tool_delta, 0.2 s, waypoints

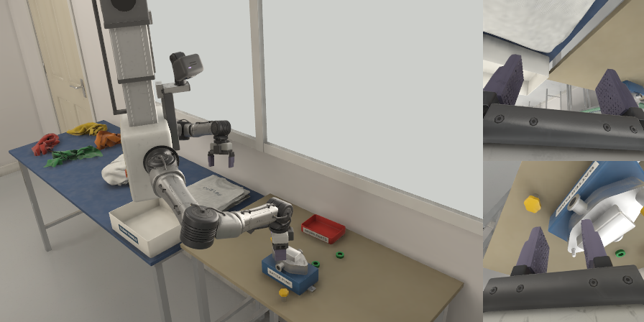R 76 1011 1297, 0 100 0, -2 0 100, 44. L -154 983 1947, -5 94 -34, 92 -9 -39, 94. Base. Camera 1173, -3 45 89, 100 6 0

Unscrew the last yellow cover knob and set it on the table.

R502533488500500559500 L500500500 B500500500
